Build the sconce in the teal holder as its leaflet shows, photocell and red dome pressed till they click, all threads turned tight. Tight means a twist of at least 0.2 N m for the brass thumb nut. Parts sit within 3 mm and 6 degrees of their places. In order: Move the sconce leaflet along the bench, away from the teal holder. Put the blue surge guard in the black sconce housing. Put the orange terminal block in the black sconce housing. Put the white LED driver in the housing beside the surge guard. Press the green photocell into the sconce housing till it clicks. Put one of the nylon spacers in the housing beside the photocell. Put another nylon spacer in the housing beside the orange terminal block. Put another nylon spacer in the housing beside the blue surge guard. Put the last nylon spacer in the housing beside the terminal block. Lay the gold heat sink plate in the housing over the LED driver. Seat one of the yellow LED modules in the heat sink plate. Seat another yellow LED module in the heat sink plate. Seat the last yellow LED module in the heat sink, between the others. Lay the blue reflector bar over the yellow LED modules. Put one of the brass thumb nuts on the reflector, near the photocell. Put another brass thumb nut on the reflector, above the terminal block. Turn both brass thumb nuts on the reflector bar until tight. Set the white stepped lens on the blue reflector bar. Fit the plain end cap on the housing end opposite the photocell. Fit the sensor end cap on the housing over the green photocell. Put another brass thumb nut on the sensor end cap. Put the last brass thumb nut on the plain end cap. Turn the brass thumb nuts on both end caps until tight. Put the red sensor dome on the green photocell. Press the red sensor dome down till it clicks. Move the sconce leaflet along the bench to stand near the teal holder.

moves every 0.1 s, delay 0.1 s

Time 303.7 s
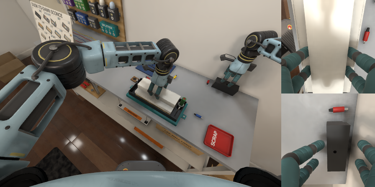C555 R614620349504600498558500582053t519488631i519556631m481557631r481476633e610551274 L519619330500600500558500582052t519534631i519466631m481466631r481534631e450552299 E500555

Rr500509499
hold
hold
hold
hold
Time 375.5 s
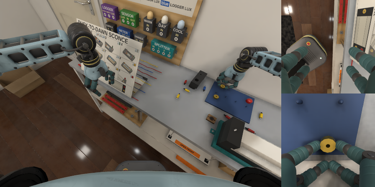C555 R622637356506599509419500558021t519482630i519518630m481508626r481494627e606556279 L455605326501600500558499582066t519541631i519459631m481459631r481541631e393547282 E500555

R499490499 L491500494500482500500t500494500i500505500m500505500r500495500
R497480497501499500500 L482500490500464499500
R489470492501495500500 L474500486500450499500t500499500i500501500m500501500r500499500
R480466483501490500500 L472499484500446499500t500496500i500507500m500508500r500492500
R467467474500483500500 L472499484500446499500t500499500i500501500m500501500r500499500
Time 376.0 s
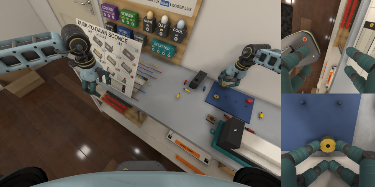C555 R621632355506599510418499557020t519482630i519518630m481508627r481495627e608552277 L451605324502600501529499596058t519536631i519463631m481463631r481537631e388547277 E500555

R459469466499477500500 L473500485500446499500t500494500i500508499m500508499r500492499
R452470461499473500500 L473500485500446499500t500501500i500499500m500499500r500501500
R449469459499471500500 L473500485500445499500
R448469458499470500500 L473500485500445499500e485499474
R449470459499471500500 L473500485500445499500e486501474
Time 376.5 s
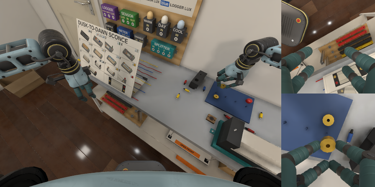C555 R604619342503599512404500528020t519482630i519518631m481508627r481495627e618546262 L439605318502600503451499587053t519535631i519466631m481466631r481534631e380549267 E500555

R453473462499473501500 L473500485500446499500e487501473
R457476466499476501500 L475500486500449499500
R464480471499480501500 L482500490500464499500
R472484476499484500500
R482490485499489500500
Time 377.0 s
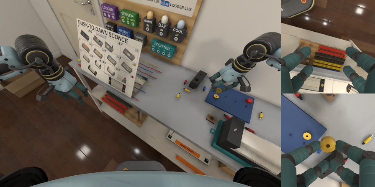C555 R585607327499599513400500491020t519482630i519518631m481508627r481495627e622546253 L429605313501600505404500529055t519536631i519465631m481465631r481535631e375549256 E500555

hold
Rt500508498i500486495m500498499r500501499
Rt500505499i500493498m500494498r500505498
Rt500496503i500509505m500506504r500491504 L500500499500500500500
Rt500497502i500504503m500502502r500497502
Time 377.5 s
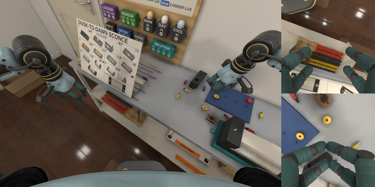C555 R580605323498599512402500481000t519490628i519504626m481507627r481494627e622546252 L428605312501600505403500525055t519536631i519465631m481465631r481535631e374549255 E500555

Rt500496502i500509504m500506503r500493503
Rt500495501i500508502m500507502r500493502
R499510497500490500500t500487501i500516502m500515502r500484502
R499525494500476500500m500513501r500487501
R498540492499465500500i500509500m500509500
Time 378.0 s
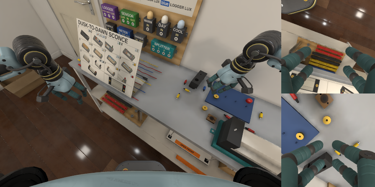C555 R580605323498599511402500479019t519482631i519517631m481517631r481484631e622546252 L428605312501600504403500525055t519536631i519465631m481465631r481535631e374549255 E500555

R499548491499461499500
R499547492500469499500
R499542494500481500500
R499529496
R499516498
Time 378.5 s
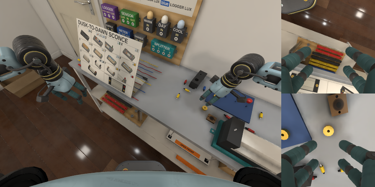C555 R580624321494599508422500438035t519474631i519525631m481525631r481475631e622550253 L428605312501600504403500525055t519536631i519465631m481465631r481535631e374549255 E500555

R500505499
hold
hold
R500507499
R500514499
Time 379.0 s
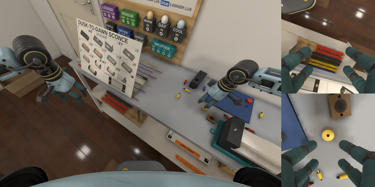C555 R580628320493599508423500436035t519474631i519525631m481526631r481475631e622551253 L428605312501600504403500525055t519536631i519465631m481465631r481535631e374549255 E500555

R500520499
R500521499501500500500
R499520499
R500516499
R500510499
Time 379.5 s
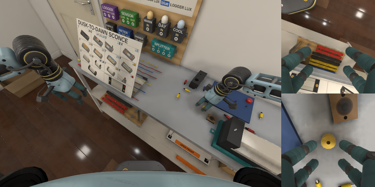C555 R580636320493599508423500437035t519474631i519526631m481526631r481475631e621552255 L428605312501600504403500525055t519536631i519465631m481465631r481535631e374549255 E500555

R500505499
hold
hold
Rt500506500i500494500m500494500r500507500
R499500499t500503500i500498500m500497499r500503499
Rt500506498i500491498m500491497r500510497
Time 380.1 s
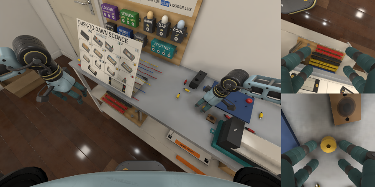C555 R580638320493599509423500437033t519475631i519525631m481525631r481476631e621553256 L428605312501600504403500525055t519536631i519465631m481465631r481535631e374549255 E500555

Rt500510497i500485495m500485495r500516495
Rt500510497i500483495m500484495r500516495
Rt500509498
Rt500507498i500489497m500496499r500504499
Rt500504500i500494499m500504503r500496502
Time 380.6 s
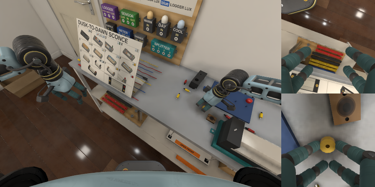C555 R580639320493599508423500437020t519481630i519518630m481508626r481493626e621553256 L428605312501600504403500525055t519536631i519465631m481465631r481535631e374549255 E500555

Rt500503500i500496499m500506503r500494503
Ri500495499r500495502
hold
R500494499m500501500
R500482499
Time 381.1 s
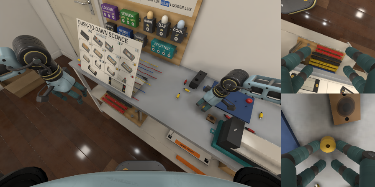C555 R580638320493599509423500437022t519481631i519519631m481513629r481488629e621553256 L428605312501600504403500525055t519536631i519465631m481465631r481535631e374549255 E500555

R500467498t500505499i500493498m500498500r500502500 L499499499
R500453497
R499444496t500506498i500491497m500497499r500503499
R499438495t500507498i500489497m500496499r500504499
R499441495500500500500t500508497i500487496m500495498r500505498
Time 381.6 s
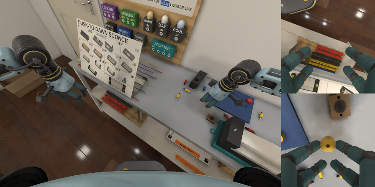C555 R580625320493599509423500437021t519481631i519519631m481511629r481490629e623551251 L428605312501600504403500525055t519536631i519465631m481465631r481535631e374549255 E500555

R499448494t500509497i500486495m500495498r500505498
R499462496t500510496i500484494m500495497r500505497
R500478497m500495498r500505498
Rt500510497
Rt500508498i500486495m500498499r500502499
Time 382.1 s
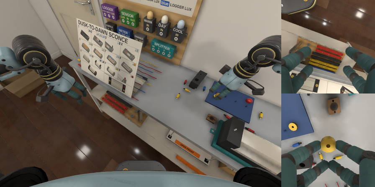C555 R580605318493599509423501437020t519482630i519518631m481507627r481494627e624549248 L428605312501600504403500525055t519536631i519465631m481465631r481535631e374549255 E500555

Rt500504499i500491497m500503501r500497501
R499499499t500504499i500493498m500504502r500495502
hold
Rr500498501
hold
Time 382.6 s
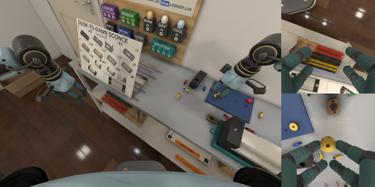C555 R580605318493599509423500437021t519482631i519519631m481510629r481490629e623549248 L428605312501600504403500525055t519536631i519465631m481465631r481535631e374549255 E500555

L499500499
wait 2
B500499498
B500496491
B499492480
L501499499 B499488469
B498485459
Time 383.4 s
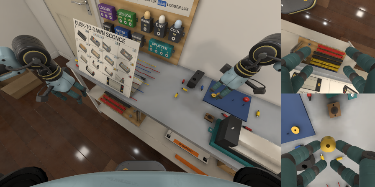C555 R580604318493599509423501437021t519482631i519519631m481511629r481490629e625549248 L428605312501600504403500525055t519536631i519465631m481465631r481535631e375549255 E500555

B498481450
B497477442
B497474435
B496472428
B496471423
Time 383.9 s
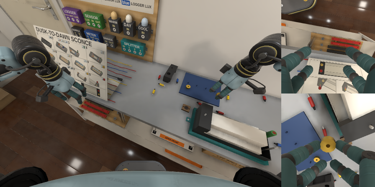C555 R580604318493599509423500437021t519482631i519519631m481511629r481490629e624549248 L428605312501600504403500525055t519536631i519465631m481465631r481535631e375549255 E500555

B496469419
B496468417
B495468416
B495468417
B495469419
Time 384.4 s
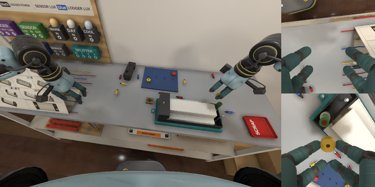C555 R580605318493599509423500437021t519482631i519519631m481511629r481490629e624549247 L428605312501600504403500525055t519536631i519465631m481465631r481535631e374549254 E500555

B496470423
B496472428
B497474434
B497477441
B498481449
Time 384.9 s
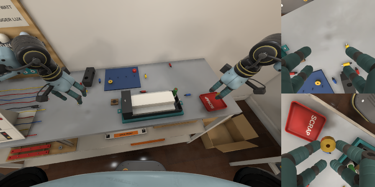C555 R580605318493599509423500437021t519482631i519519631m481511629r481490629e623549248 L428605312501600504403500525055t519536631i519465631m481465631r481535631e374549255 E500555

B498484458
B499488468
B499492478
B500496489
R498499499
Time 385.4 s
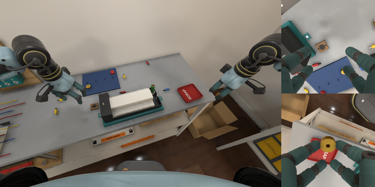C555 R580605318493599509423500437021t519482631i519519631m481511629r481490629e623549248 L428605313501600504403500525055t519536631i519465631m481465631r481535631e374549255 E500555

hold
hold
hold
hold
L490497508500497500500
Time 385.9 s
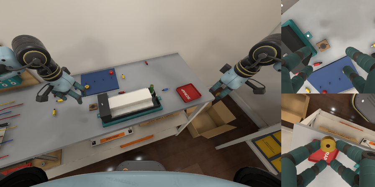C555 R580605318493599509423500437021t519482631i519519631m481511629r481490629e624549248 L428605312501600504403500525055t519536631i519465631m481465631r481535631e374550255 E500555

L477494518500493500500
L464491529500489500500
L457490535500487500500
L451488541500485500500
L447487544501483501500
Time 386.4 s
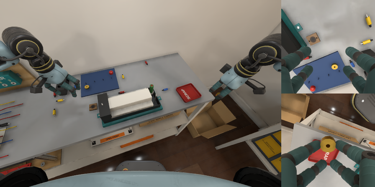C555 R580605318493599509423500437021t519482631i519519631m481511629r481490629e624549248 L418602321501600504401501514055t519536631i519465631m481465631r481535631e374549255 E500555

L445487546501482501500
L445490546501483501500
L447503544501484501500
L452518539501485501500
L464534529501489502500e513505522
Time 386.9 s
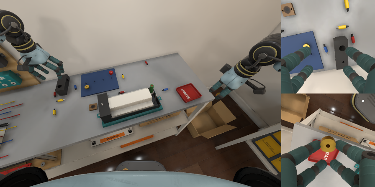C555 R580605318493599509423500437021t519482631i519519631m481511629r481490629e624549248 L396598340501600503400501490055t519536631i519465631m481465631r481535631e378548264 E500555

L478543517501493502500
L490543508
L496538502
L499525499
hold
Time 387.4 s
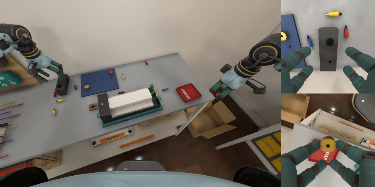C555 R580604318493599509423500437021t519482631i519519631m481511629r481490629e624549247 L386614348499600503402500480055t519536631i519465631m481465631r481535631e382551270 E500555

hold
L500500499501500500500
hold
hold
L500506499
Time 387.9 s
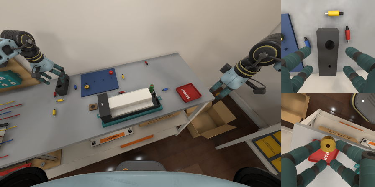C555 R580604318493599509423500437021t519482631i519519631m481511629r481490629e624549248 L386618348499600504402500480055t519536631i519465631m481465631r481535631e382552270 E500555

L500514499
L501520499500499500500
L501522500
L501520500
L500517499501500500500
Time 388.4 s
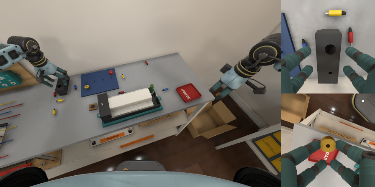C555 R580604318493599509423500437021t519482631i519519631m481511629r481490629e624549248 L386624349499600504402500479055t519536631i519465631m481465631r481535631e383554271 E500555

L500511498
hold
hold
hold
Lt500494500i500506500m500506500r500494500
Lt500499500i500502500m500502500r500498500
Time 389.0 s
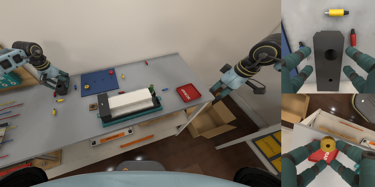C555 R580604318493599509423500437021t519482631i519519631m481511629r481490629e624549248 L386628348499600505402500479055t519536631i519465631m481465631r481535631e383556271 E500555

Lt500495500i500508499m500508499r500492499
Lt500495500i500505500m500505500r500495500
L500499499i500505500m500505500r500495500
Lt499500500i500501500m500501500r500499500
Lt500496499i500508498m500508498r500493498
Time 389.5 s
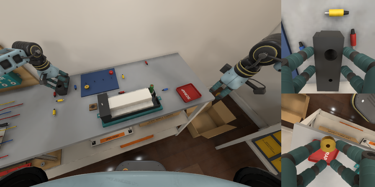C555 R580604318493599509423500437021t519482631i519519631m481511629r481490629e624549248 L386628348499600505402500479044t518530631i519470631m481470631r481530631e383556271 E500555

Lt500492499i500514497m500514497r500486497
Lt500489497i500518495m500518495r500482495
Lm500517496
L500499499t500490498r500483496
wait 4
L501498499
hold
hold
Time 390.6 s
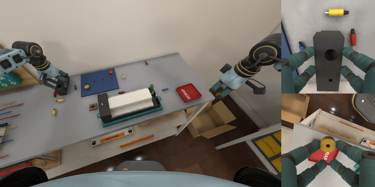C555 R580604318493599509423500437021t519482631i519519631m481511629r481490629e624549247 L386628348499600505402500479041t519529631i519472631m481472631r481529631e383556271 E500555

hold
L501488499
L501476499
L504460499501502500500
L509451499501506500500
L523445498500516500500
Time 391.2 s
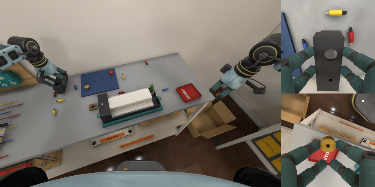C555 R580604318493599509423500437021t519482631i519519631m481511629r481490629e624549247 L386622348499600505402500479041t519529631i519472631m481472631r481529631e382554270 E500555

L537445496500527500500
L554453495500539500500e505483506
L564464494499547500500
L571474493499552500500
L573479493499554500500
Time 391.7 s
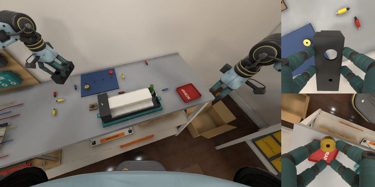C555 R580604318493599509423500437021t519482631i519519631m481511629r481490629e624549248 L403601348501600506402500520041t519529631i519472631m481472631r481529631e382547270 E500555

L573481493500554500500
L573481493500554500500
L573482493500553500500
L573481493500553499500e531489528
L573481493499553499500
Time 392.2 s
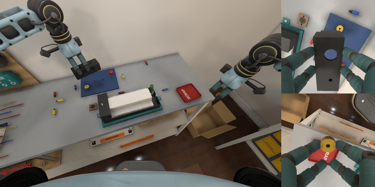C555 R580604318493599509423500437021t519482631i519519631m481511629r481490629e624549247 L433593345503600503445499584041t519529631i519472631m481472631r481529631e390544279 E500555

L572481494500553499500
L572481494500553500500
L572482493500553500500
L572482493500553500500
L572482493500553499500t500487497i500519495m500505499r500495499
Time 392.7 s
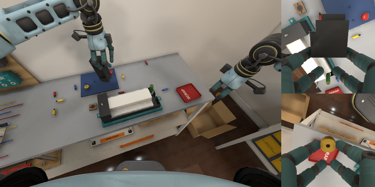C555 R580604318493599509423500437021t519482631i519519631m481511629r481490629e623549247 L464585343504600499521500598039t519529631i519473631m481486628r481514627e407540291 E500555

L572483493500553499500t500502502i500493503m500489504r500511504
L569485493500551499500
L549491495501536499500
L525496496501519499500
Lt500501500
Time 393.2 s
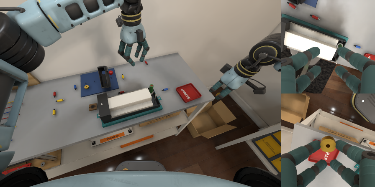C555 R580605318493599509423500437021t519482631i519519631m481511629r481490629e623549247 L494579340502600495582501558029t519523631i519478631m481478631r481522631e431537298 E500555

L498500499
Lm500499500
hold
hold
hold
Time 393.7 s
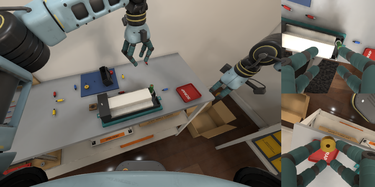C555 R580604318493599509423500437021t519482631i519519631m481511629r481490629e623549247 L495579340503600496585500553031t519524631i519476631m481476631r481523631e433537298 E500555

L485506501506501500500t500505500i500495500m500495500r500505500
L470514504512502500500t500513500i500487500m500487500r500514500
L453522507518502500500
L444527508521502500500i500491500r500509500
L440530509523503500500
